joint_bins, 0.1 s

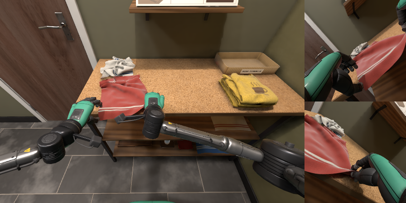R joints 53 25 -73 112 -11 -85 76, 522 8 827, 41 -2 -91, 91 -1 41, 0, tips 19 53 123, 27 61 127, 4 44 123, -13 46 122, -27 49 109. L joints 35 79 -63 134 -26 -50 99, 483 229 837, 57 -4 -82, -82 7 -57, 40, tips 15 -19 124, 21 -74 125, 4 -74 125, -12 -75 121, -27 -77 109. Torso joints 211. Base. Head 0 38. Camera 157 0 1258, 68 0 -74, 0 -100 0

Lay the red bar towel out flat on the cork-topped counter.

128 128 128 128 128 128 128 0 128 128 128 128 128 128 128 128 128 128 128 128 128 128 128 126 125 127 124 123 127 130 107 128 128 128 128 128 128 128 128 128 128 128 128 128 128 128 128 128 128 128 128 128
